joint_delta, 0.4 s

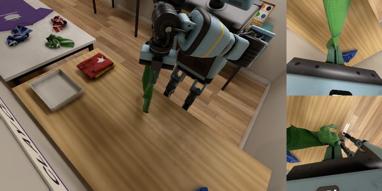R joints 147 30 -92 121 -56 96 -39, 306 -115 445, 11 -15 -98, -78 -63 1, 4. L joints 127 3 -90 45 101 -105 -104, 585 65 448, 4 3 -100, -54 84 0, 2. Torso joints 484. Base. Camera 924 280 844, -51 -37 -78, -68 73 10

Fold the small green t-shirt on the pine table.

R536444484488550469643497 L503445500463463531387498 B500500500
